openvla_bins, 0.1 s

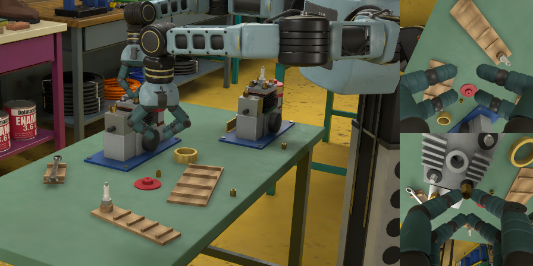R -179 -107 1739, -7 100 3, 99 7 -10, 8, tips 19 -12 130, 19 13 131, -19 7 128, -19 -7 129. L -90 16 1372, -4 95 32, -99 1 -13, 19, tips 19 18 109, 19 -18 109, -19 -18 109, -19 18 109. Base. Camera 648, 3 -95 -32

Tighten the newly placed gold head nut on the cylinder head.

126 128 129 127 170 142 0 128 129 128 128 128 128 128 128 128 128 128 128 128 128 128 128 128 128 44 128 128 128 128 128 128 128 128 128 128 128 128 128 128 128
